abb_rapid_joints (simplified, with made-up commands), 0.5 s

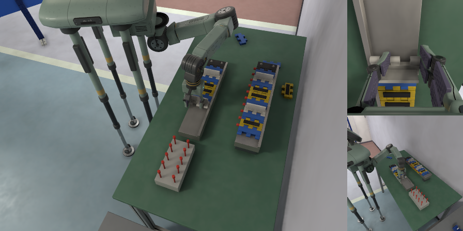R joints 2 108 76 117 68 93 -12, 403 -372 65, 0 -1 -100, -94 33 0, 53. Torso joints 589. Base. Camera 418 -1124 1035, -9 58 -81, 100 3 -9
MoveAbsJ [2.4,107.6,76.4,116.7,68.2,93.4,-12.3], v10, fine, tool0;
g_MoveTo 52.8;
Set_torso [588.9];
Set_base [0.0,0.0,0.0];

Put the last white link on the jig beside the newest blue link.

MoveAbsJ [1.9,106.9,77.3,117.8,69.6,92.3,-12.6], v30, fine, tool0;
g_MoveTo 44.0;
Set_base [-0.2,-0.1,0.0];
